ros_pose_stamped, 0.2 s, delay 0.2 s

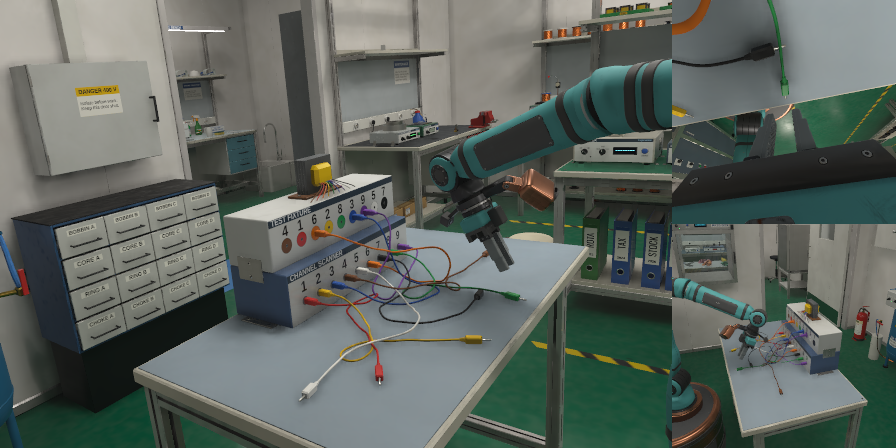R 456 -176 84, -46 -8 -88, 16 -99 0, 24. Camera -41 804 481, 68 -68 -26, -72 -69 -9
pose: {position: {x: 0.4563, y: -0.1764, z: 0.0838}, orientation: {x: 0.967, y: 0.079, z: -0.241, w: 0.021}}
gripper: {position: 0.0236}

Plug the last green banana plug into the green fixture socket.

pose: {position: {x: 0.4535, y: -0.1797, z: 0.0714}, orientation: {x: 0.969, y: 0.058, z: -0.241, w: 0.016}}
